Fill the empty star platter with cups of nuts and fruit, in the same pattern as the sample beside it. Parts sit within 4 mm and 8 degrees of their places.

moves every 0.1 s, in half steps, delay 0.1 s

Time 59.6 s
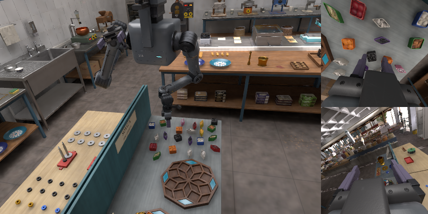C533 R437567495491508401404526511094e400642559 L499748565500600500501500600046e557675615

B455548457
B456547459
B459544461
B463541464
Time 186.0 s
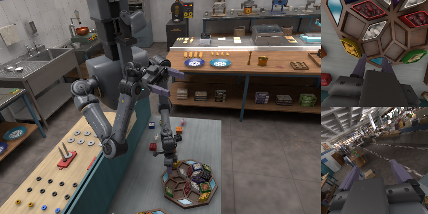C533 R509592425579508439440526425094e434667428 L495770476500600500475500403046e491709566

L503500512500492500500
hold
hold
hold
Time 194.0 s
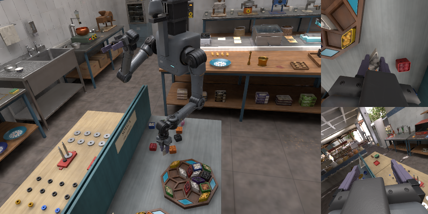C533 R417592550441508420423526559094e418667624 L488765510500600501417499556031e550709575

L533498403498522500500
L531500403500520500500
L533500401500520498500
L533498401498522500500
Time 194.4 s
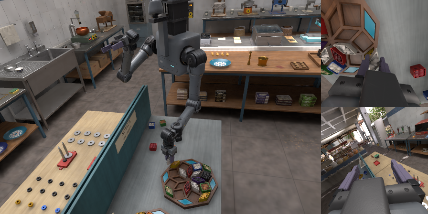C533 R417592550441508420423526559094e418667624 L495765488500600500427499569031e542709564

L533498403498522500500
L530500405500522500500
L528500408500520500500
L527500418498516500500
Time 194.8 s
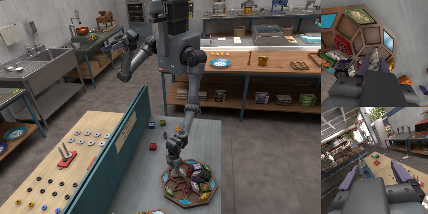C533 R417592550441508420423526559094e418667624 L502765466500600501440499580031e539705547

L520502446498512500500
L511504469500508500500
L503504488
L500502496
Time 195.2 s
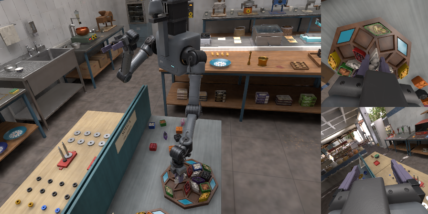C533 R417592550441508420423526559094e418667624 L507766453500600500449500586031e539701535

hold
hold
hold
L502514502
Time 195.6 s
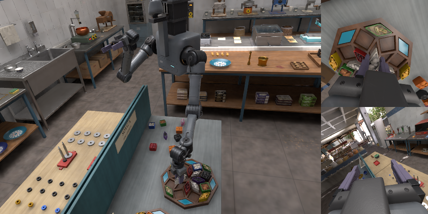C533 R417592550441508420423526559094e418667624 L507766452500600500449500586031e539701535

L502528502
L504536500
L502538498
L502532498498498500500
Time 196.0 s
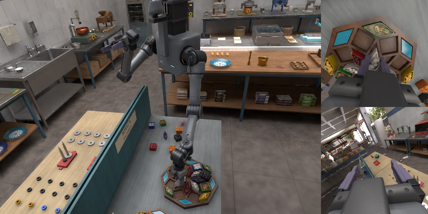C533 R417592550441508420423526559094e418667624 L507772453500600501449500586031e540700534

L500524500
L500518502
L498510500500500500510
L500504500500500500505
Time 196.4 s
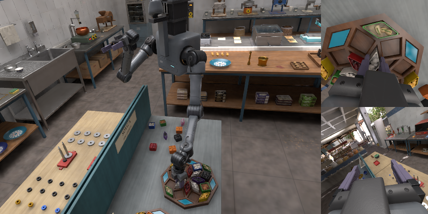C533 R417592550441508420423526559094e418667624 L507777453500600500448500585031e541700533

L500500500
hold
hold
hold
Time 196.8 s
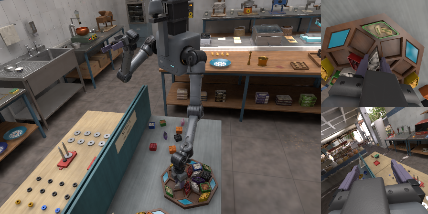C533 R417592550441508420423526559094e418667624 L507778453500600500448500585036e541700532

hold
L500492500
L500482500
L500472500
L500468502500500500530
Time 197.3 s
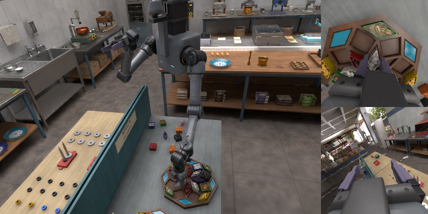C533 R417592550441508420423526559094e418667624 L507775453500600500448501585036e541700533

L501472512500502500500
L503482528502504500500
L504494557502508500500
L505500581500512500500
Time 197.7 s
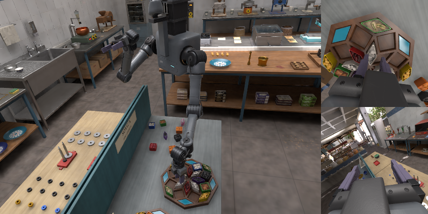C533 R417592550441508420423526559094e418667624 L508770456500600500449500586036e541702538

L507502599500514500500
L509502606500514500500
L507502605500514500500
L507502607502516500500
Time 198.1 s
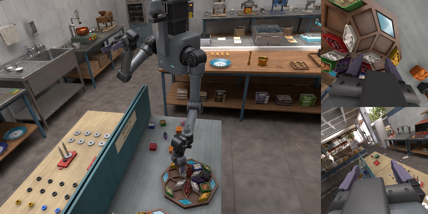C533 R417592550441508420423526559094e418667624 L509769479500600499459501591066e544708557

L507500605502516498500
L507500605500514498500
L507502605500514500500
L509502608502514500500
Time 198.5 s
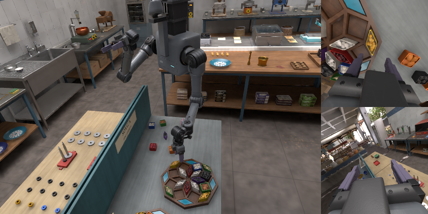C533 R417592550441508420423526559094e418667624 L511769503500600499470501596066e550709578

L509500606502516500500
L507502603500516500500
L507502605500514500500
L507500603500514500500
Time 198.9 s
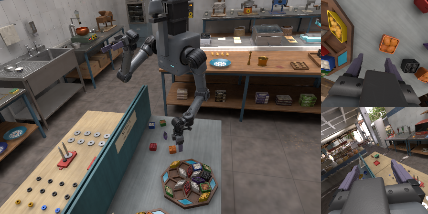C533 R417592550441508420423526559094e418667624 L513770526501600499482501598066e564704594

L507500603502514500500
L507502603502516502500
L505502605500516502500
L507502605500514500500
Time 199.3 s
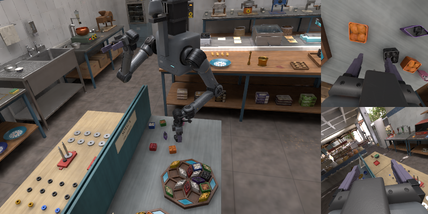C533 R417592550441508420423526559094e418667624 L514769550500600499493501600066e586696594

L505502605502514500500
L505502605502516500500
L505504599502514500500
L507508583500512500500
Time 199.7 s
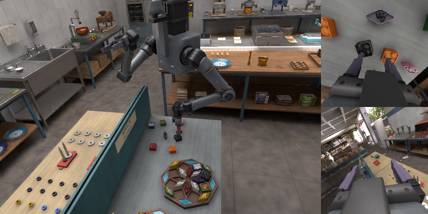C533 R417592550441508420423526559094e418667624 L516769574500600500505500600066e602690565

L506512557500508500500
L503516530500504500500
L500514514
L498510502
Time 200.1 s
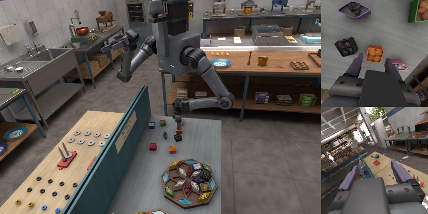C533 R417592550441508420423526559094e418667624 L517772586500600500510500600066e595691546

hold
hold
L500500498
hold
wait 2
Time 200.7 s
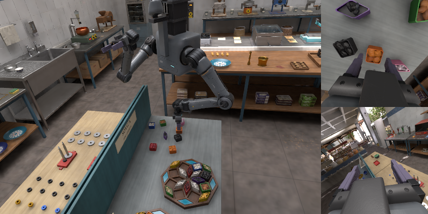C533 R417592550441508420423526559094e418667624 L517773586500600500510500600066e594692546

L500512498500502500500
L500526498
L498532498e485506486
L498530498e485506486
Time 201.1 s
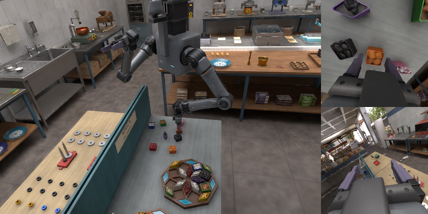C533 R417592550441508420423526559094e418667624 L517776585500600500511500599066e593692546

L500522498500502500500e493502493
L502512502
hold
hold
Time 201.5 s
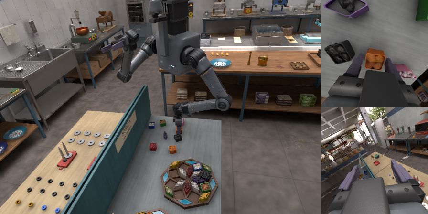C533 R417592550441508420423526559094e418667624 L517781585500600500512500599066e591693544

L500500500500500500481
hold
L500500500
hold
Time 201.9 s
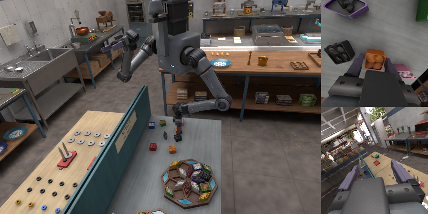C533 R417592550441508420423526559094e418667624 L517781585500600500512500599056e591693544

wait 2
L500498500500500500495
L500492500
L502484498
L507468489
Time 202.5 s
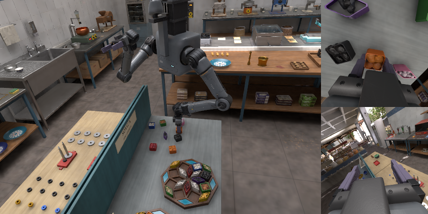C533 R417592550441508420423526559094e418667624 L517780585500600500512500599051e591693544

L515452477500504500500
L525448458500508500500
L533450437500510500500
L536464423500512500500
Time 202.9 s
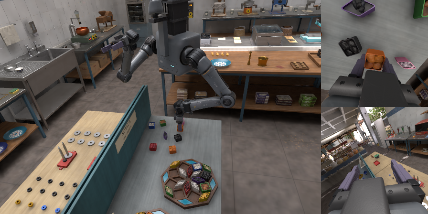C533 R417592550441508420423526559094e418667624 L520771580500600500515500599051e600688548

L537478418498514500500e539480607
L534488409498514500500e505504607
L533496401498514500500
L530502405500514498500
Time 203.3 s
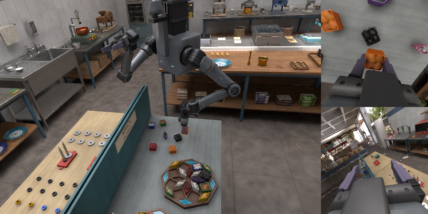C533 R417592550441508420423526559094e418667624 L528765561499600500525500597051e609684572

L522502404500514498500e437554507
L514502407500514500500e486520402
L510500405500512500500e518488351
L504500406500512500500e516472351
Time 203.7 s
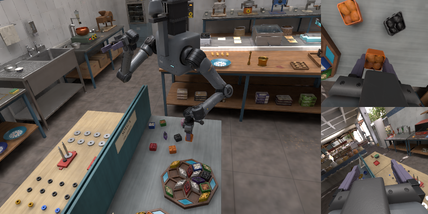C533 R417592550441508420423526559094e418667624 L533765541499600500535500594051e601691573

L492500407500514500500e503464358
L482500404500514500500e491458364
L477498401500514500500e480454373
L468498404500516500500e468454384
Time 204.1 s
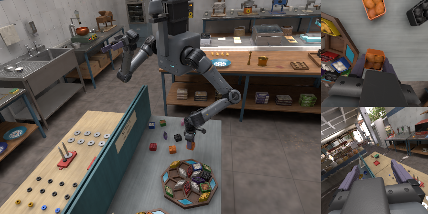C533 R417592550441508420423526559094e418667624 L532765519500600500545500589051e602684541

L460498409500516500500e457458397
L455498415500514502500e449466412
L454500423500512502500e445478432
L460502439500510500500e451490454
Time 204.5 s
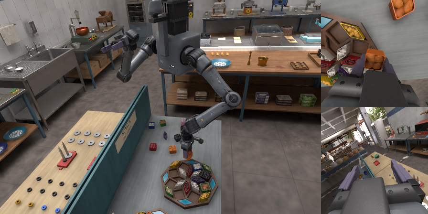C533 R417592550441508420423526559094e418667624 L524765499500600500555500584051e592675518

L470502463500508500500e464500476
L484504484e481504492
L494504495e492498495
L498502498e499494494
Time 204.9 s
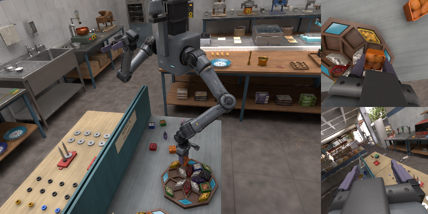C533 R417592550441508420423526559094e418667624 L517765489500600500560500580051e584674511

hold
hold
hold
L504512498500498500500
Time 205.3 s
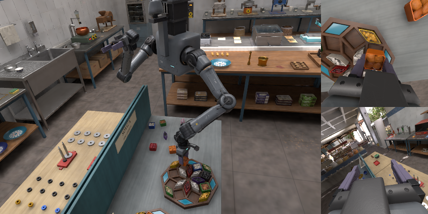C533 R417592550441508420423526559094e418667624 L517766489500600500560500580051e584673510

L506526499
L504534500500498500500
L502536500
L500532498
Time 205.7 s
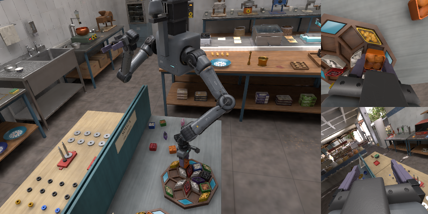C533 R417592550441508420423526559094e418667624 L518772489500600500558500581051e583675512

L500524498
L500514500
L500508500500500500510
L502506500500500500505
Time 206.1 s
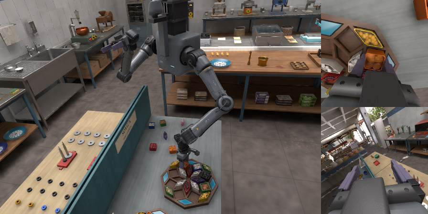C533 R417592550441508420423526559094e418667624 L518776489500600500558500581051e582677513

hold
L502500498
hold
hold
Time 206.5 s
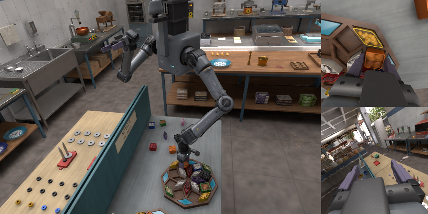C533 R417592550441508420423526559094e418667624 L518777489500600500558500581061e582677513

hold
hold
hold
hold
L500498500
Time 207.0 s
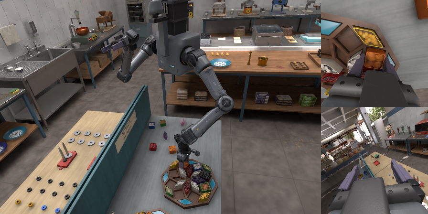C533 R417592550441508420423526559094e418667624 L518777489500600500558500581056e582677513

L500492500
L502484500
L500474500
L498470504500500500490
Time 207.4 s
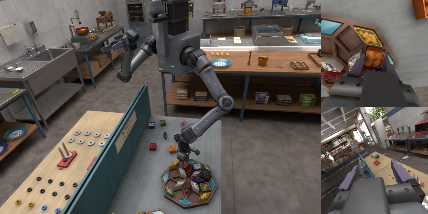C533 R417592550441508420423526559094e418667624 L518774489500600500558500581056e582677513

L494476519500506500500
L488486539500512498500
L477494566500518498500
L466500587500524500500
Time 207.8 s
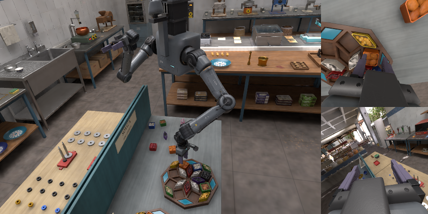C533 R417592550441508420423526559094e418667624 L517770493500600500562500578046e583675512

L465502599500528500500
L463500601500530500500
L463500601502530500500e471524507
L463500601502530500500e462516498
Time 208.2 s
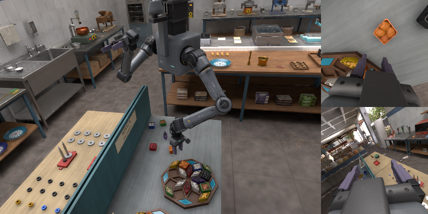C533 R417592550441508420423526559094e418667624 L508770517500600500579500562046e580681515

L463500601500528500500e451512491
L463500601500528500500e441512488
L463500601500530500500e431514489
L463500601500530500500e420516493
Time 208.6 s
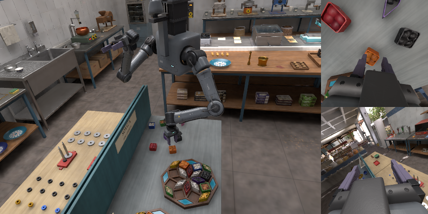C533 R417592550441508420423526559094e418667625 L500770539500600500590500543046e570684514

L465500601502528500500e410516498
L465500601502528500500e401514503
L468502593500528500500e396510509
L471506583500524498500e400504511
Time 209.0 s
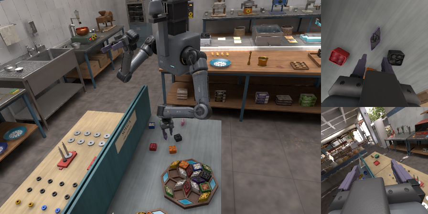C533 R417592550441508420423526559094e418667624 L493770559500600500597501524046e550687513

L480510558500516498500e425498508
L488512533500510500500e453494503
L498512514e476492497
L500508504e488492495
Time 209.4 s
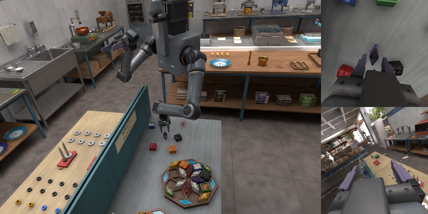C533 R417592550441508420423526559094e418667624 L488772573500600499599500510046e533687515

Le496496496
hold
hold
hold
L500512500
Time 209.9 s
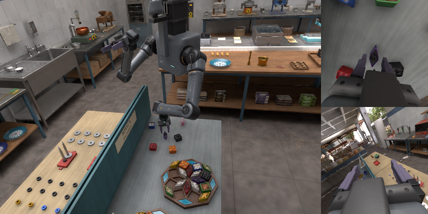C533 R417592550441508420423526559094e418667624 L488773573500600500599500510046e532686515

L500526500
L500532500
L500530500502500500500
L500522500
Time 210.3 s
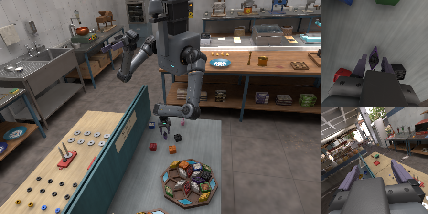C533 R417592550441508420423526559094e418667624 L488776573500600500599500510046e532687516

L500512500
hold
hold
L500500498500500500481
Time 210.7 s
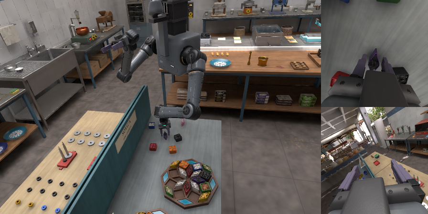C533 R417592550441508420423526559094e418667624 L488781573500600500599500510046e533688516

hold
L500500500
hold
hold
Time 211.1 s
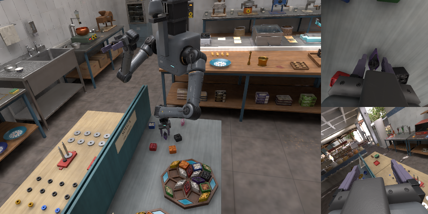C533 R417592550441508420423526559094e418667624 L488781573500600500599500510039e533688516

hold
hold
L500492500500500500495
L500482498
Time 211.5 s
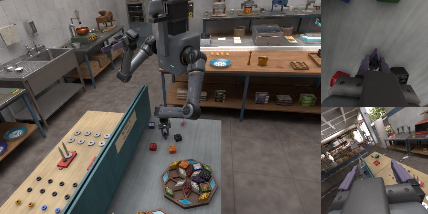C533 R417592550441508420423526559094e418667624 L488780573500600500599500510031e533688516

L502468486500496500500
L505454470500490500500
L508448445500482500500
L513450421498474498500e526450446
